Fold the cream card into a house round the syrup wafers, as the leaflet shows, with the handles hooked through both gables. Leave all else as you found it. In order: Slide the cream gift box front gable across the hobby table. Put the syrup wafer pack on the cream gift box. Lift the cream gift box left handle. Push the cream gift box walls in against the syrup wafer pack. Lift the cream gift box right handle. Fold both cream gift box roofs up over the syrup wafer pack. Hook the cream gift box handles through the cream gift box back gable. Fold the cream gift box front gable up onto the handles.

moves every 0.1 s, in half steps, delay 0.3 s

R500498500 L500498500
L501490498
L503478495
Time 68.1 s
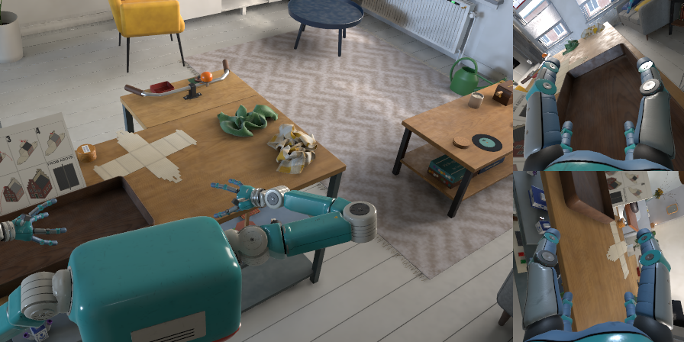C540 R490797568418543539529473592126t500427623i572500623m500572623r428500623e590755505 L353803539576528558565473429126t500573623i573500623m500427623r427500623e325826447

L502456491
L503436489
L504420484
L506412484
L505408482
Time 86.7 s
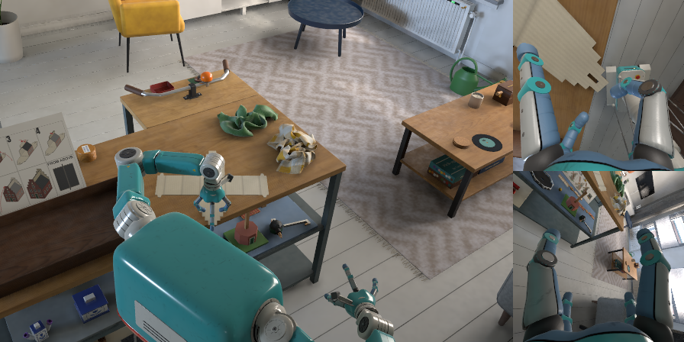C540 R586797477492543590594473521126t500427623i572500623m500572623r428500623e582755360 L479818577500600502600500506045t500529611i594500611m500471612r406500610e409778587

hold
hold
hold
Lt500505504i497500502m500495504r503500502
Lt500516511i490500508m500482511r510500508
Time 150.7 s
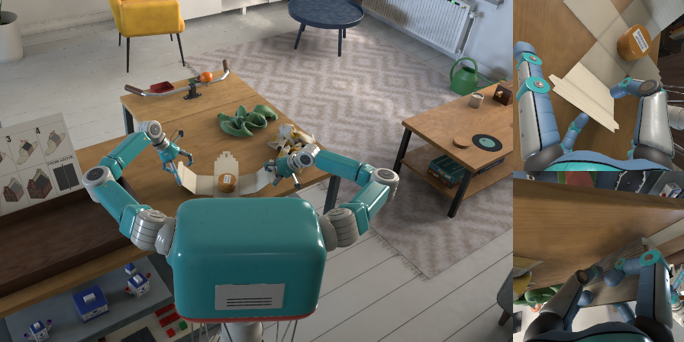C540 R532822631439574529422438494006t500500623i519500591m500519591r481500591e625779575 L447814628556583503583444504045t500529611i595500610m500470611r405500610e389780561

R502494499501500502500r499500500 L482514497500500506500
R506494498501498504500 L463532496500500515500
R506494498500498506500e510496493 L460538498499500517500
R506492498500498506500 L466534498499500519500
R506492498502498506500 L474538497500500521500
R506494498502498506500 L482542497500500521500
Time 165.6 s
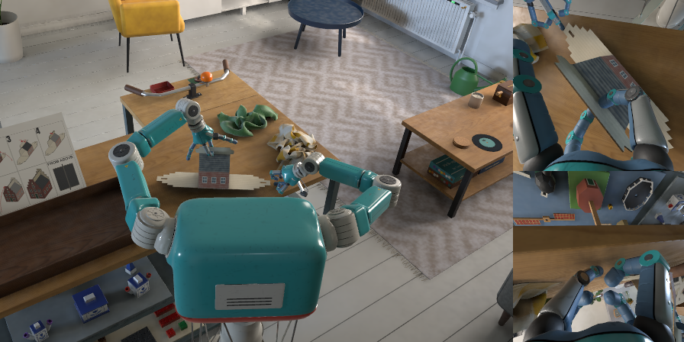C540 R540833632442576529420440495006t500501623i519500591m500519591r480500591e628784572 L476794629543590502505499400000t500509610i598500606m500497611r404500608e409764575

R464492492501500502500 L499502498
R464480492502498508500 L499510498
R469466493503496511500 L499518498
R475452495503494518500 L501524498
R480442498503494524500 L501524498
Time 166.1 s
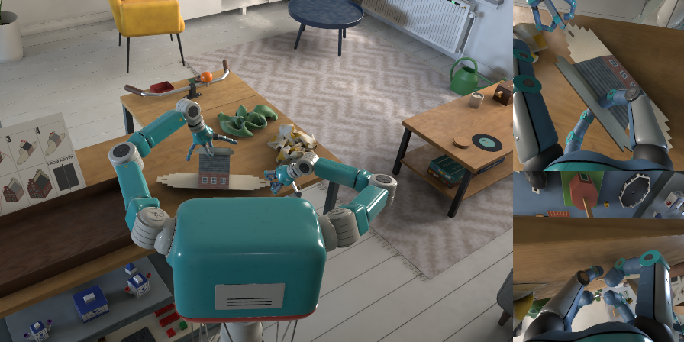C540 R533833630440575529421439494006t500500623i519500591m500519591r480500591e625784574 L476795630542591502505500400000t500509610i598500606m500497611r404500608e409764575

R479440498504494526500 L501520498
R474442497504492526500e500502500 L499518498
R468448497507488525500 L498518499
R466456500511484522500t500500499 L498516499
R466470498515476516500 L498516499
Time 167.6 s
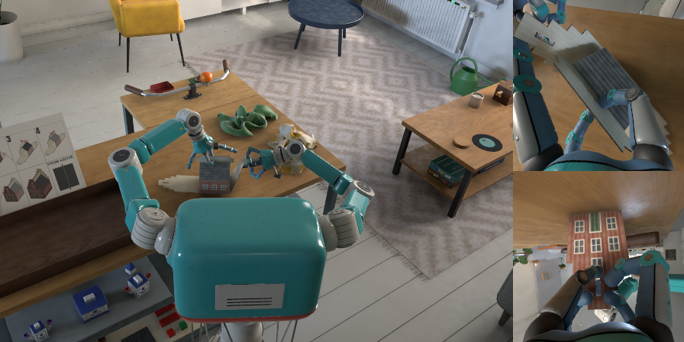C540 R506811629409541499470431434006t500500623i519500591m500520591r480500591e607798579 L476805630543590502505500400000t500509610i598500606m500496611r404500608e408770574

R489496497
R493496498t500499501
R498496499
hold
hold
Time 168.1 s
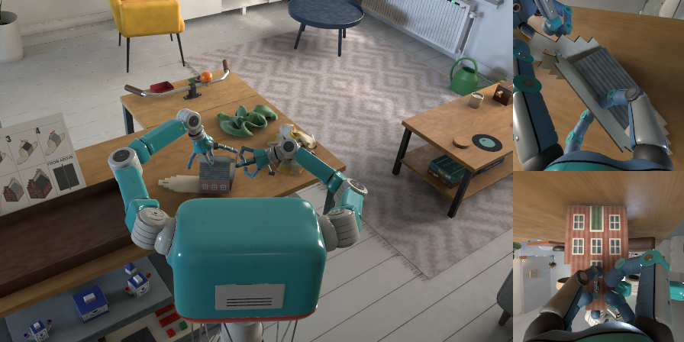C540 R501810629409542497473436428006t500500623i519500591m500520591r480500591e601798582 L476805629543590502505500400000t500509610i598500606m500496611r404500608e408770574

hold
R498498499 L498502501
L499500502
R496496499
R493496498t500500499 L498500501
R491498498
R491498498 L498500499
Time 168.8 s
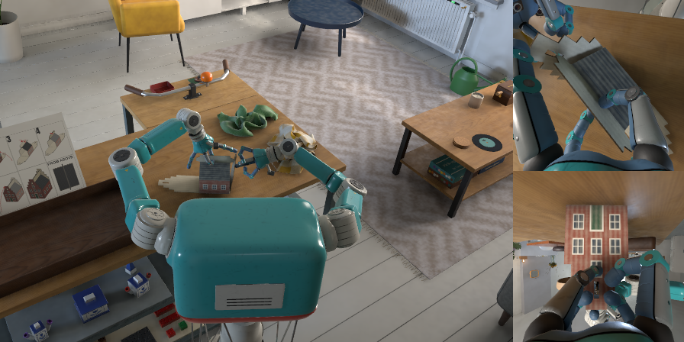C540 R500810629409542497473436428006t500500624i519500591m500520591r480500591e601798582 L476805630542591502505500400000t500509610i598500606m500496611r404500608e408770574

R489496497e495494504
R487496498e493494504
R487498498e492498502
R487498498t500501500
R487498498
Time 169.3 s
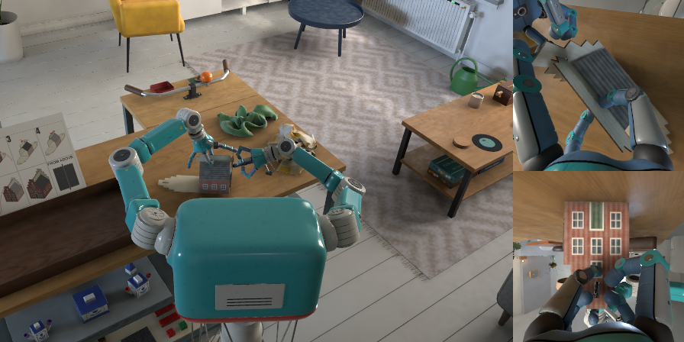C540 R498810629409542497473436428006t500500623i519500591m500520591r480500591e600797582 L476804630543590502505500400000t500509610i598500606m500496611r404500608e408770574

R499498498 L499496498
R503496497t500499501
hold
hold
hold
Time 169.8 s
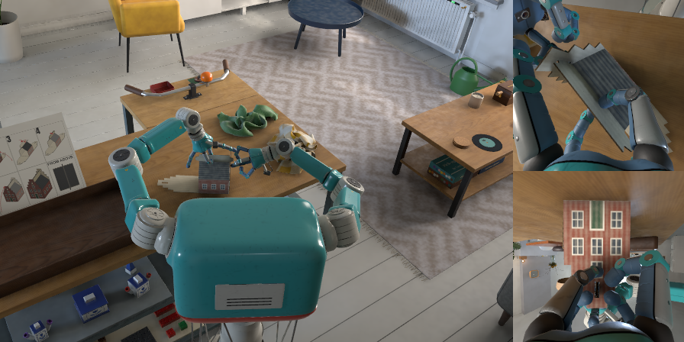C540 R497810629409542497473436428005t500501623i519500591m500520591r480500591e599797583 L475804630542591502505499400000t500509610i598500606m500497611r404500608e408769574

hold
Lt500487488m500518484
L499496498t500494495m500508494r499500499
Lt500501500m500499500r501500500
L498492499t500502500m500498500r499500500
L487482498t500503500m500497500r499500499
L472474498t500504500m500496500
L448470495t500510500i499500501m500487500
L424470496t500517502m500480500r500500501
L402482494501500502500t500515502m500481500r500500501
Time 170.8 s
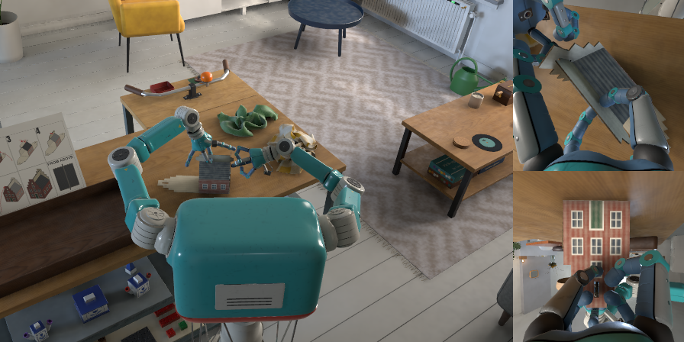C540 R497810629409542497473436428006t500500623i519500591m500520591r480500591e599797583 L473801630542591502505499400006t500512610i598500606m500493611r404500608e407768574

L389496493500500506500t500508501i499500501r500500501
L383510493499500511500t500502500
L387520492499500517500
L403540491499500523500t500499499
L424558489498500530500r499500499
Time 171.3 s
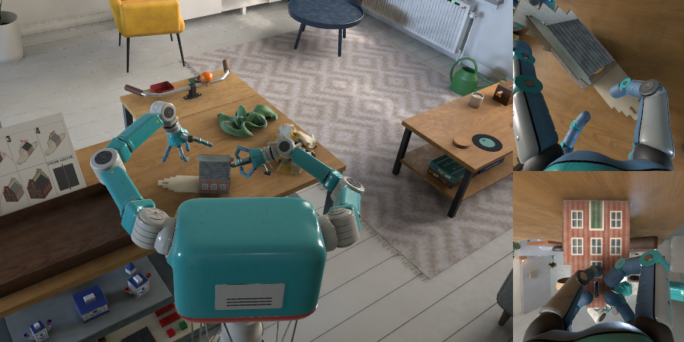C540 R497810629409542497473436428006t500500623i519500591m500520591r480500591e599797583 L449798629540592502505500400043t500529612i597500608m500473611r404500608e396766567

L448576488498500536500
L467580489499500538500
L483564491500502529500
L489540493501500518500
L494518495501500510500
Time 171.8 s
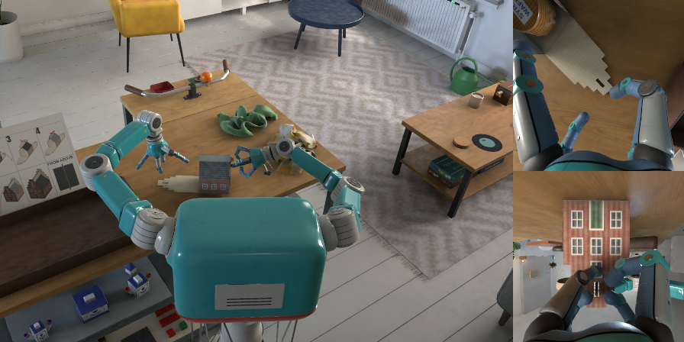C540 R497810629409542497473436428006t500500623i519500591m500520591r480500591e599797583 L427814627514599500505500400043t500528611i597500608m500472611r405500610e388768562

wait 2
L501496498
L501498498
L501508502
L500522506
L501538510500502500500
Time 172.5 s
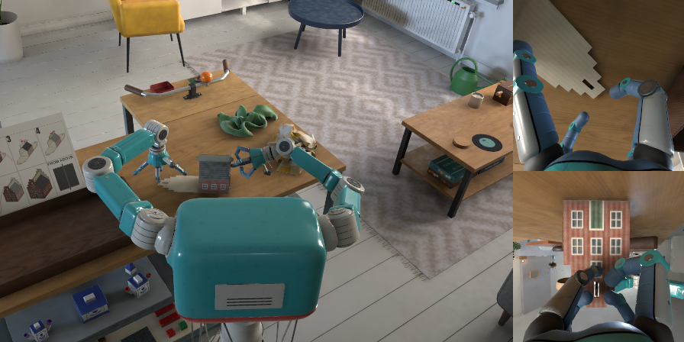C540 R497810629409542497473436428006t500500623i519500591m500520591r480500591e599797583 L425822626502600501505500400043t500528611i597500608m500472611r405500610e389770562

L502546512500504500500
L502538508
L503526503
L500516500
L499510498
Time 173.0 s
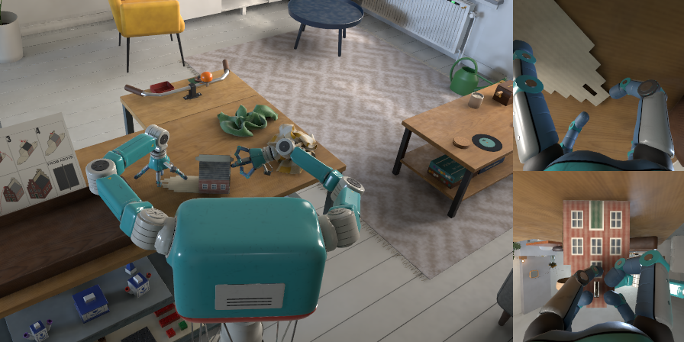C540 R497810629409542497473436428006t500500623i519500591m500520591r480500591e599797583 L425832628502600500503500400043t500528611i597500608m500472611r405500610e392775564

hold
hold
hold
Lt500494500m500505500
hold
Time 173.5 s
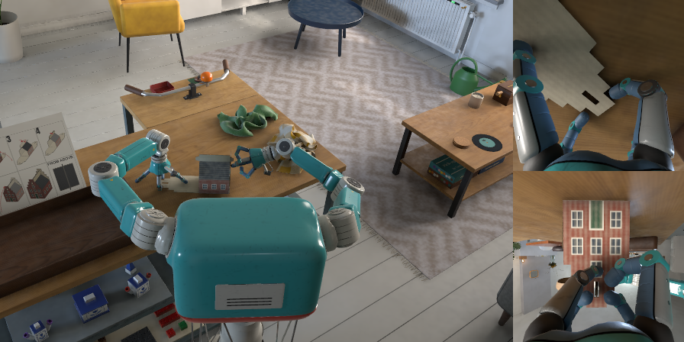C540 R497810629409542497473436428006t500500623i519500591m500520591r480500591e599797583 L425835629502600500503500400043t500528611i597500608m500472611r405500610e392777564

hold
Lt500497500m500504500
Lm500504501
Lt500498501m500504501
Lt500497501m500504501
Lt500502500m500505500
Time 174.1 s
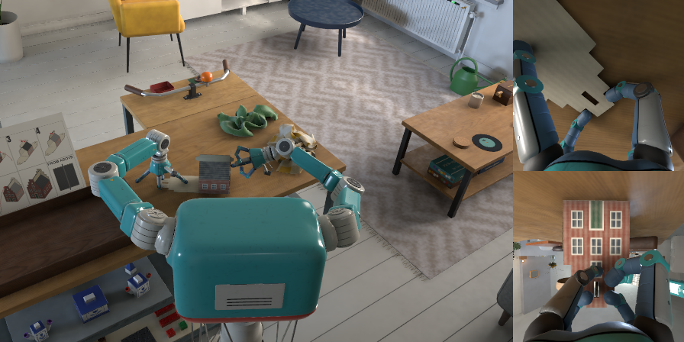C540 R497810629409542497473436428006t500500623i519500591m500520591r480500591e599797583 L425835628502600500503500400030t500522611i597500608m500478611r405500610e392777564

Lt500499499i499500501m500503498r499500499
Lt500497498i497500503m500505497r501500501
Li496500503r502500502
Li495500504m500505498r502500502
Li495500504r502500502
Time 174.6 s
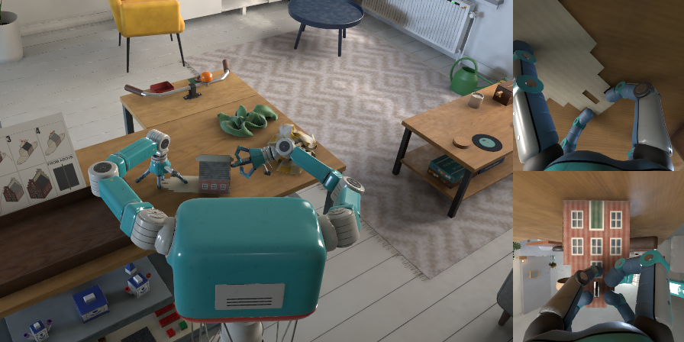C540 R497810629409542497473436428006t500500623i519500591m500520591r480500591e599797583 L425835629502600500503500400027t500521611i596500608m500481611r405500610e392777564

hold
Lr502500502
L499496498499500498500t500496498i495500504
L499488498501500496500
L502476499501500489500
L504462499501500481500t500495498i497500502m500507497r502500502
L506452498501500475500i497500502m500508496
L508450500502500470500t500494497i497500502m500509495r502500501
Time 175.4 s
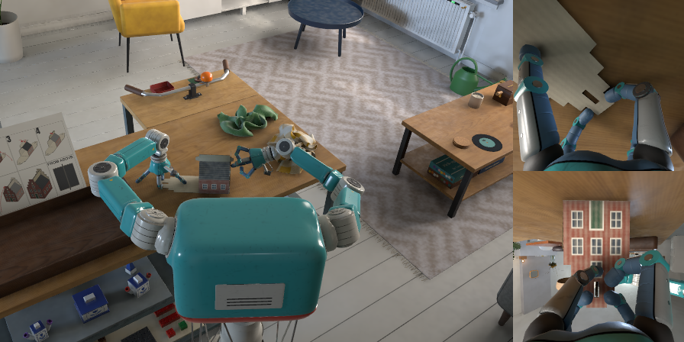C540 R497810629409542497473436428006t500500623i519500591m500520591r480500591e599797583 L425834628504600500503500400027t500521611i590500614m500481611r408500612e391776563

L510452499500500466500t500493496i496500502m500510494r502500501
L514454498500500465500i496500502m500511494r503500502
L516458499500500465500t500492495i495500503m500512493r506500504
L516462499500500466500i495500503m500513492
L518466499500500466500t500491495i495500503m500514492r506500504
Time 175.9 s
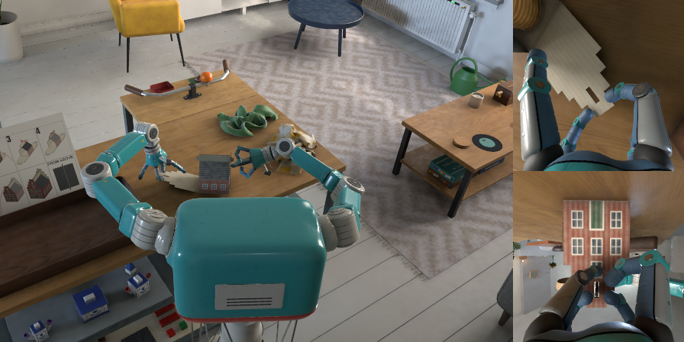C540 R497810629409542497473436428006t500500623i519500591m500520591r480500591e599797583 L428822629531595501503500400026t500520611i585500617m500481611r411500615e387775560

L523466499501500468500
L523470499501500475500i496500502r504500502
L516478499499500484500
L510488499500500492500
L506494498r503500501
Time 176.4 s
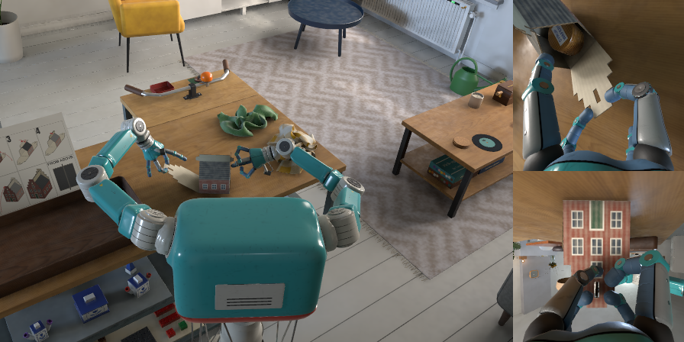C540 R497810629409542497473436428006t500500623i519500591m500520591r480500591e599797583 L433812629557582502503500400026t500520611i579500620m500481611r418500619e386777558

hold
Li499500500r503500501
hold
Lt500495497m500507496
L500500500t500500499i501500500m500501500r499500500
L500502500502498499500t500502500m500499500
